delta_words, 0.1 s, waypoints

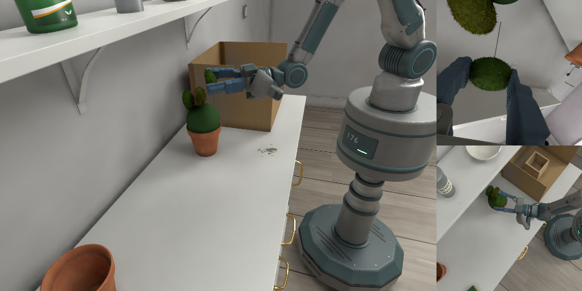R -39 278 720, -98 5 -19, 20 22 -96, 66. Camera 563, -3 56 83, 100 6 0

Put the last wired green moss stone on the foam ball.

R right 1 up 8 away 50 tipnear 12 cw 7 tipleft 15 close 9
